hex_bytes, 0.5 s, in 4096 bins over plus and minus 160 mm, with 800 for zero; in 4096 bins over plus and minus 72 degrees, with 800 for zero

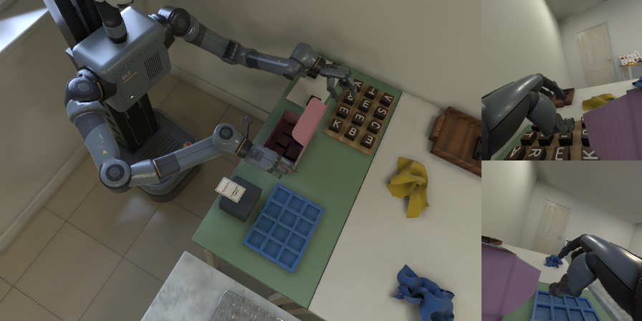R 196 994 436, 71 69 -14, 50 -63 -60, 36, tips 17 11 124, 27 84 125, 6 44 75, -13 40 67. L 443 1024 750, 46 70 -54, -82 58 6, 28, tips 17 -15 124, 26 -77 125, 6 -44 75, -13 -41 67. Base. Camera 1197, 5 91 42, 100 -5 0

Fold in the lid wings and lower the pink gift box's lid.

7E8994A8682782A84BBB580483B7F87F57A57FB8008017FE7FF7FF7F17FA8007FB800800800B40800800800800800800800800800800800800800800800
